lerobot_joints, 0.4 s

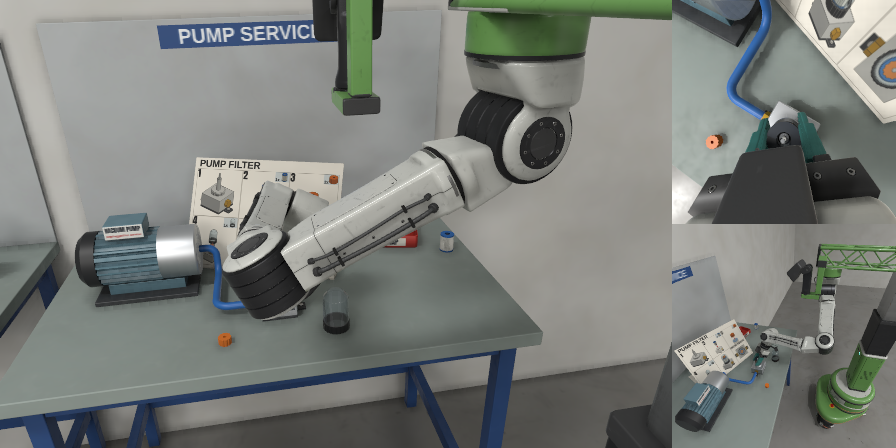R joints -100 65 100 108 -37 -69 -56, 718 327 936, 41 34 -85, 65 -76 0, 39. Torso joints 540. Base. Camera -266 331 1508, 90 -14 -42, -16 -99 -3
{"j1.pos": -99.8, "j2.pos": 65.2, "j3.pos": 100.3, "j4.pos": 107.8, "j5.pos": -37.2, "j6.pos": -69.0, "j7.pos": -56.1, "grip.pos": 41, "t1.pos": 540.5, "forward.pos": 0.0, "left.pos": 0.0, "turn_left.pos": 0.0}

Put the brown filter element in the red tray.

{"j1.pos": -99.6, "j2.pos": 67.2, "j3.pos": 97.4, "j4.pos": 110.2, "j5.pos": -40.1, "j6.pos": -72.0, "j7.pos": -55.9, "grip.pos": 35, "t1.pos": 540.5, "forward.pos": 0.0, "left.pos": 0.0, "turn_left.pos": 0.0}
